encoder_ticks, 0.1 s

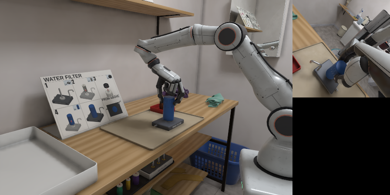R joints 17 33 70 -71 145 103, 537 -213 959, 1 -2 -100, -100 -4 -1, 49, tips 22 30 176, 34 101 178, 8 99 178, -15 61 79, -31 60 72. Torso joints 406. Base. Camera 283 806 1240, 34 -91 -25, -94 -35 2
2236,2418,2848,1242,3698,3215,49,22,30,176,34,101,178,8,99,178,-15,61,79,-31,60,72,406,0,0,2048

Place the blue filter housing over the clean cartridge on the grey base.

2236,2419,2848,1244,3697,3214,34,22,41,175,33,95,177,8,94,177,-14,60,79,-31,59,72,406,0,0,2048
